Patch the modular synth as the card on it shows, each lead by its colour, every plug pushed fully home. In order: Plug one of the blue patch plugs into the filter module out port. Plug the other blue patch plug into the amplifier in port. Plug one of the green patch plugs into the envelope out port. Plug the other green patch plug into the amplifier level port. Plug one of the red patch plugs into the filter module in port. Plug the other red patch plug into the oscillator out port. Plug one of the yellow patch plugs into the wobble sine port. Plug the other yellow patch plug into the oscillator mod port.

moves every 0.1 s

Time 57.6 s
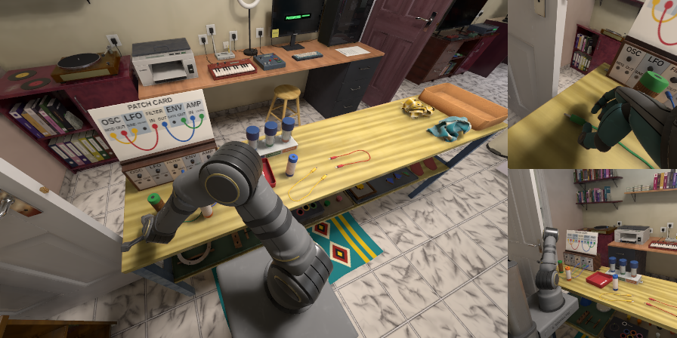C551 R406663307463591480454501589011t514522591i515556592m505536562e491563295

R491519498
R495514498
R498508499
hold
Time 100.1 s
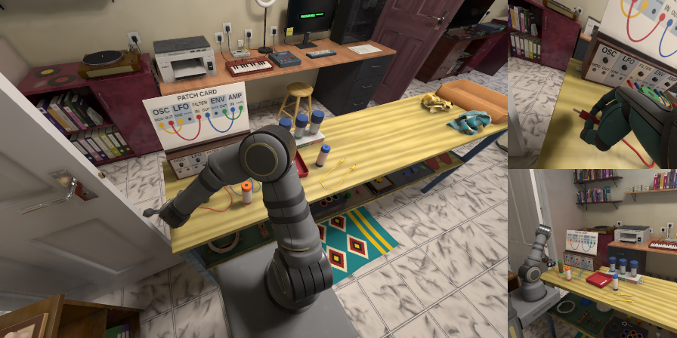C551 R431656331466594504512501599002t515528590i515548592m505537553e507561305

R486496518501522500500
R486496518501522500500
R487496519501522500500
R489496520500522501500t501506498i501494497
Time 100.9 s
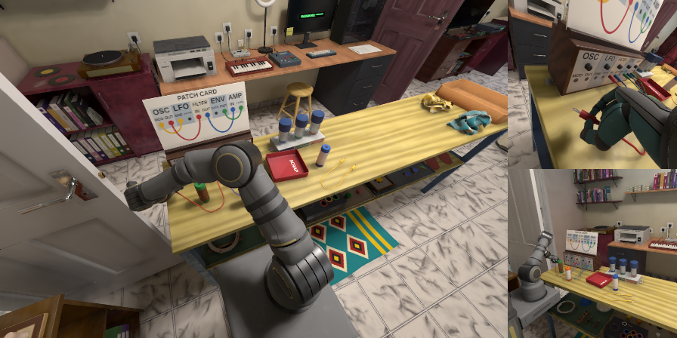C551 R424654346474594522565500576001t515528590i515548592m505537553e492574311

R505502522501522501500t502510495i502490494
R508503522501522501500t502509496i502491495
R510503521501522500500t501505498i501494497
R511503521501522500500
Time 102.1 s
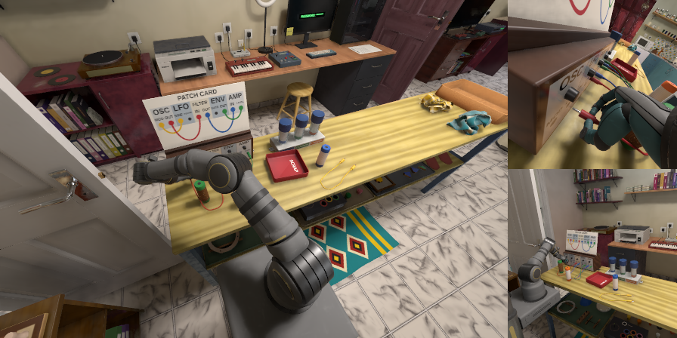C551 R434658364488594533594500534002t515528590i516547592m505537553e486588316

R500499502499502500500
R499499505497503499500
R499499506
R499499506
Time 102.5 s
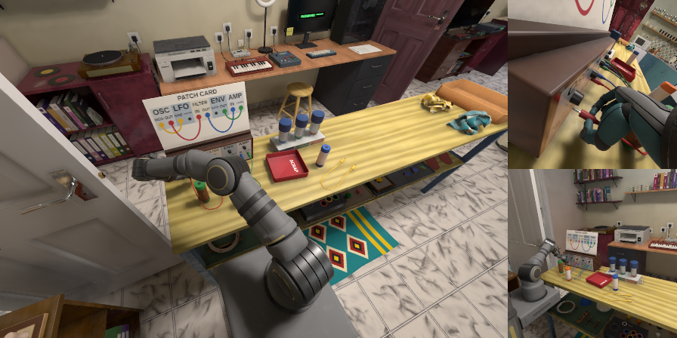C551 R434658365490595531595500532002t515528590i516547592m505537553e485590315

R499499506
R499499505
R499499504
hold
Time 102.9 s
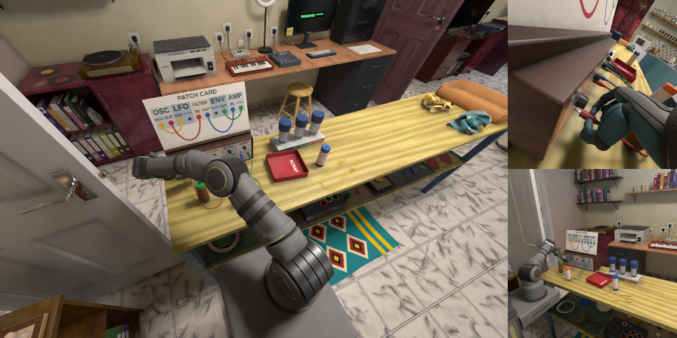C551 R433658367490595531595500532002t515528590i516547592m505537553e484591315

hold
Rt501507497i500493496
Rt502509496i501491495
Rt502512494i502489493
R500500501t502513493i503488492
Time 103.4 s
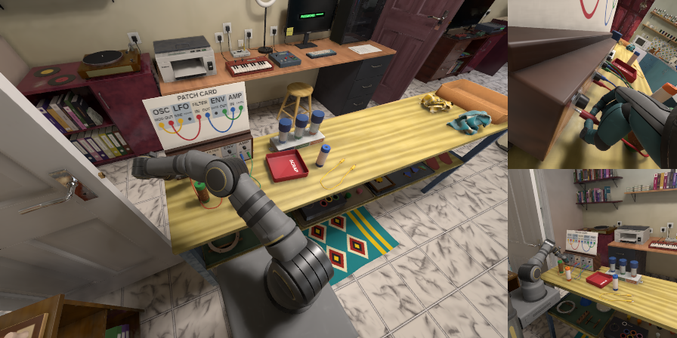C551 R433658367490595531595500532001t515528590i516547591m505537553e484591315

R498500503t502515492i503486491
R497500505t502517491i503485489
R497500507t503518490i504483488
R498500508
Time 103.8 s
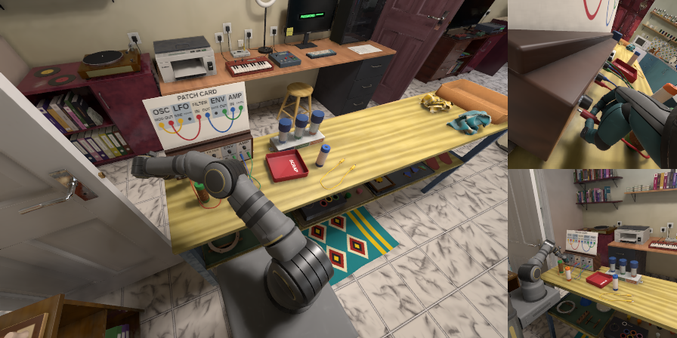C551 R432658368490595531595500532000t515530590i515547591m505537553e483593315

R498500508
R497500509
R497501510
R497501511
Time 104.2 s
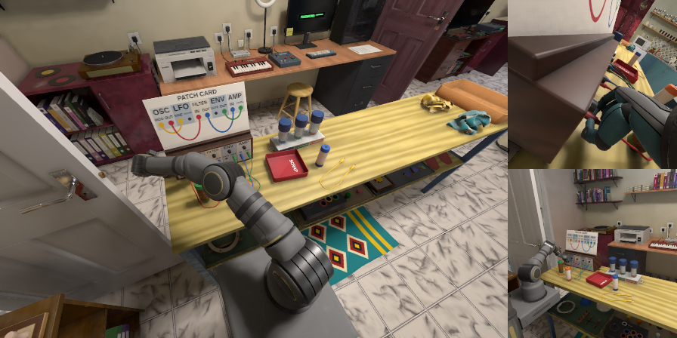C551 R431658370490595531595500531000t514530589i515548591m505537553e481595315

R497501510
hold
Rt503513493i503486491
R499500505t501504498i501494497
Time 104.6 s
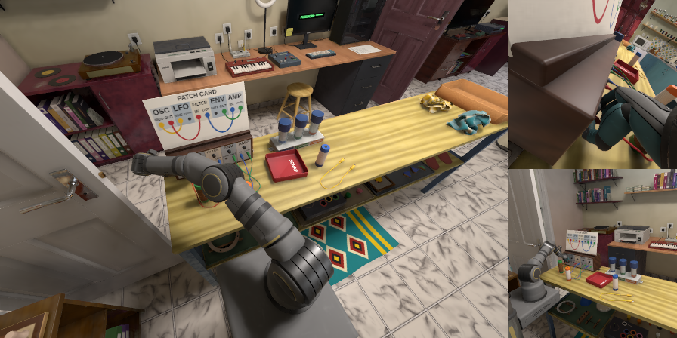C551 R431658371490595531595500531000t513531589i515548591m505537553e480596316

R500500502t501499500i500499500
R502500499t501498500i500500499
R503499496t501498500i500501499
R504493491t501498501i500501500
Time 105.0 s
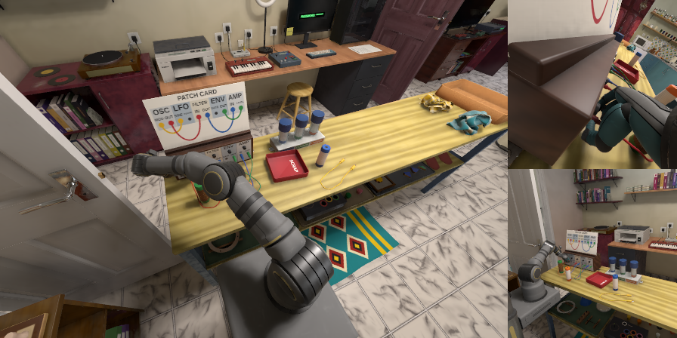C551 R432657370490594531595500532003t513528589i515550591m505537553e482594315

R505487487t500495501i499505500m500500501
R502483483t500495501i499506500m500499505
R498483481t501498501i499504500m500499506
R496489486i500501500m500499506
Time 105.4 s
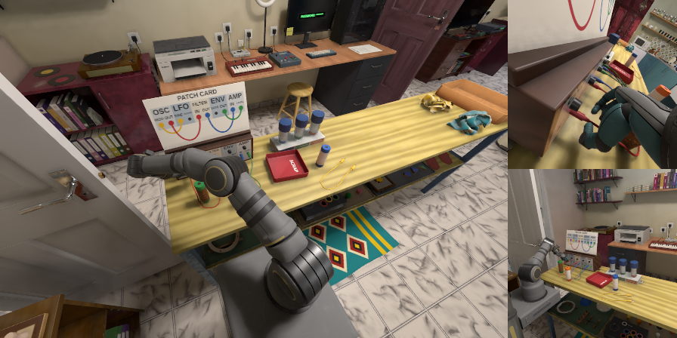C551 R432652364490595531595500532010t513523590i514556591m505536557e484588314

Rt501500500m500500504
Rm500500503
hold
hold
R513491505500502500500
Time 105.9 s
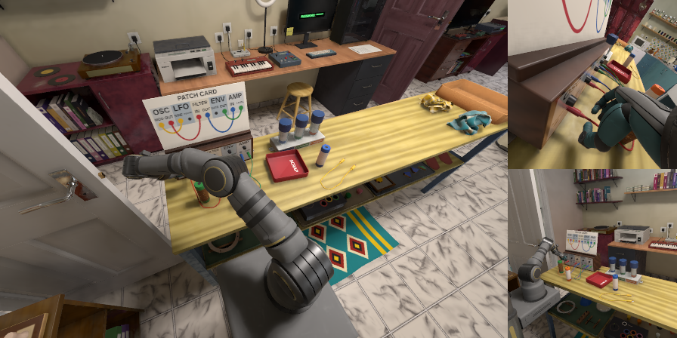C551 R431651362490595531595500532010t514524590i515555591m505536562e484587313

R527482509500504500500e521481507
R542475512500506500500e532472509
R551475512500508500500e537470506
R557478511500510500500e539469502
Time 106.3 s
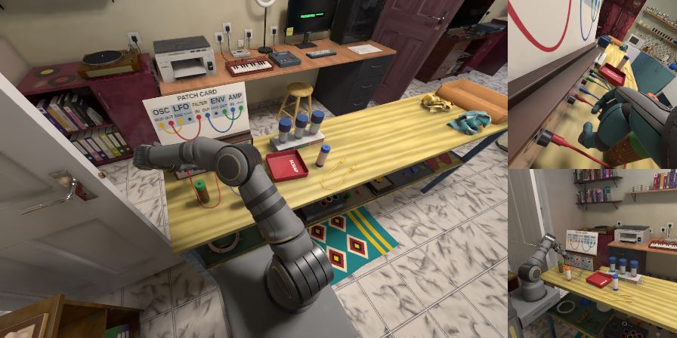C551 R444644366492594532597500525010t514524590i515555591m505536562e494579316

R560482509500511500500e539470498
R562486506500511500500e538471495
R563490503499510499500e536474491
R563494502499510499500e534476488
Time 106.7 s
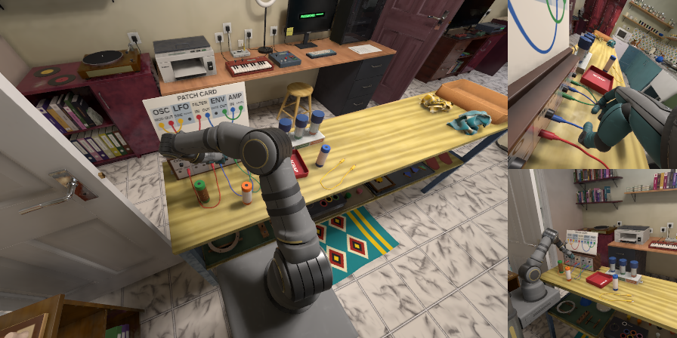C551 R467638368496594533599500512010t514524590i515555591m505536562e508567314

R562496501499510499500e531479485
R563497500500511500500e528480483
R563498499500511500500e526482481
R563498499500511500500e523483481
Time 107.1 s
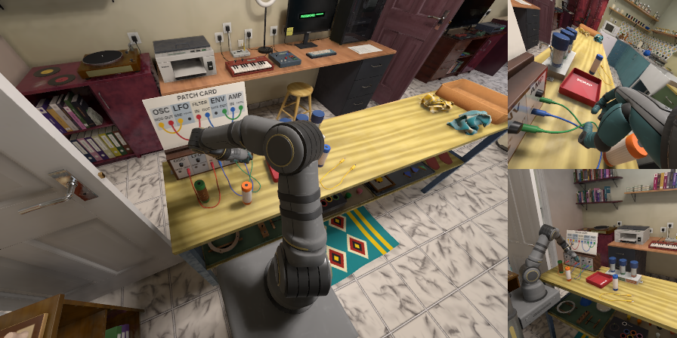C551 R490637369500594533600500499010t514524590i515555591m505536562e519559307

R563498499499511500500e520485480
R563498499499511500500e517487480
R563499499500510500500e515489481
R563499499500510500500e514491482
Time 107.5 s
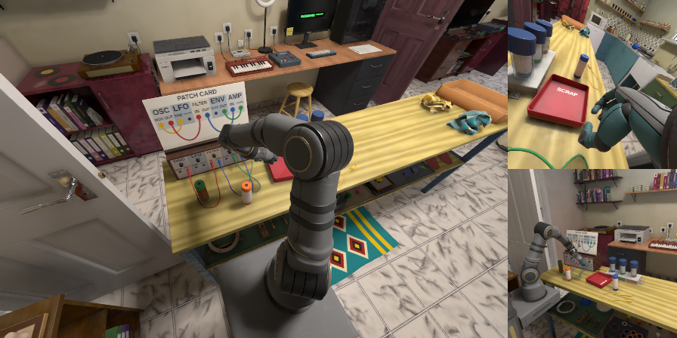C551 R514637368504595532599501485010t514524590i515555591m505536562e526554300

R563498499500510501500
R562498499500511501500
R563498499501511501500
R563499500501510502500
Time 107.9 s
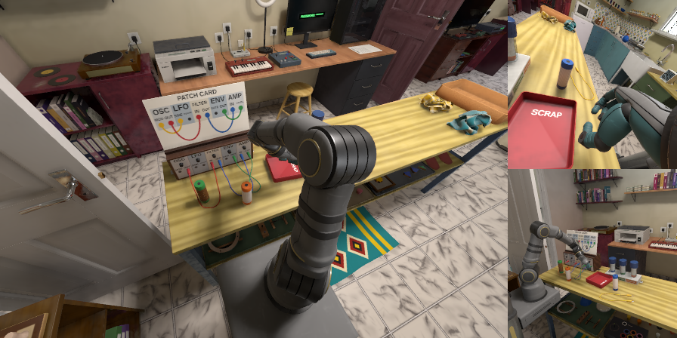C551 R537636367507594532596502472010t514524590i515555591m505536562e530552294

R563499500501510502500
R563500500501510502500
R563502501501510503500
R562506504502510503500e522507508
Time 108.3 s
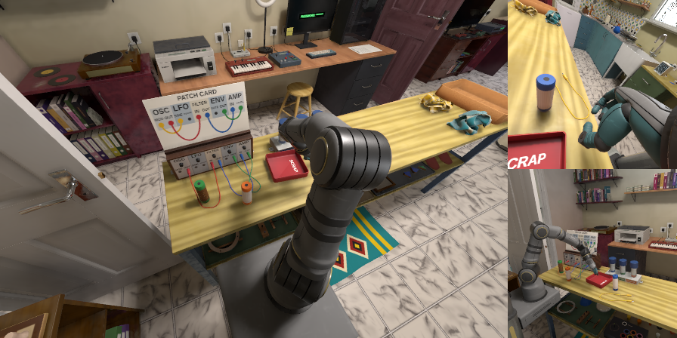C551 R561636367508594532591506460010t514524590i515555591m505536562e535552293

R561511506502511503500
R560515509502511503500
R558519511503510504500
R556523514503510504500
